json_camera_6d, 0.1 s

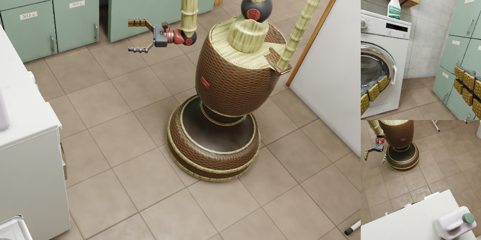R -239 -385 1822, -99 1 -12, -5 -91 40, 132. Camera 1912, 16 -62 -77
{"arm": {"position": [-0.239, -0.385, 1.822], "rotation": [0.103, -0.407, -0.908, -0.053, -0.914, 0.403], "gripper": 0.132}}

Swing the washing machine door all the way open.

{"arm": {"position": [-0.242, -0.372, 1.838], "rotation": [0.103, -0.406, -0.908, -0.053, -0.914, 0.403], "gripper": 0.132}}
